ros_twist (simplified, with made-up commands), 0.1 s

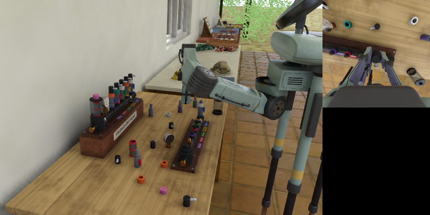R 583 -190 971, 0 1 -100, 5 -100 -1, 22. Base. Camera 559 1189 1459, 10 -93 -36, -99 -12 2

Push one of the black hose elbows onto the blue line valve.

twist: {linear: {x: -0.183, y: -0.123, z: 0.062}, angular: {x: -0.03, y: -0.02, z: -0.47}}
gripper: {position: 0.011}
cmd_vel: {linear: {x: 0.000, y: 0.000}, angular: {z: 0.00}}
